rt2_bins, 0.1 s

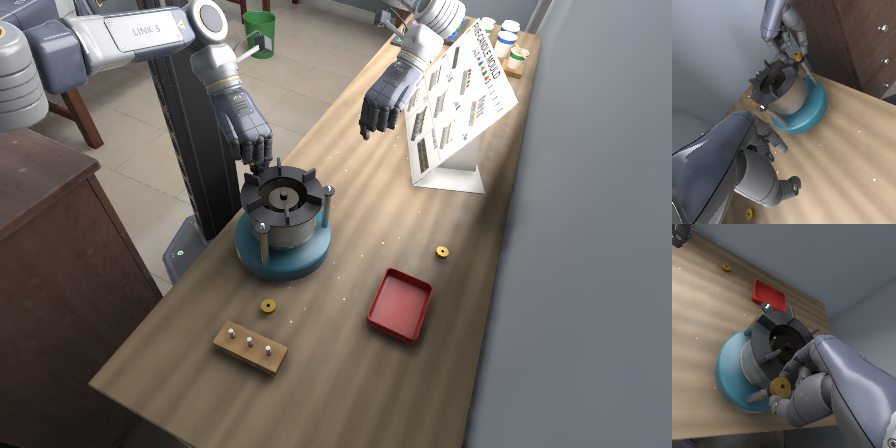R 342 -15 170, 0 -1 -100, 99 14 0, 10, tips 15 29 124, 15 64 125, 6 44 68, -10 40 61, -21 40 55. L 385 234 192, 0 0 -100, -26 97 0, 21, tips 15 -22 124, 15 -72 125, 6 -44 74, -10 -40 66, -21 -39 59. Base. Camera 847 -221 649, -48 41 -77, 55 83 10

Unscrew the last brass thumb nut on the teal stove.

0 128 128 128 128 128 158 255 128 128 128 128 128 128 128 128 127 128 128 127 128 128 127 128 128 128 128 128 128 201 128 128 128 128 128 128 128 128 128 128 128 128 128 128 128 128 128 128
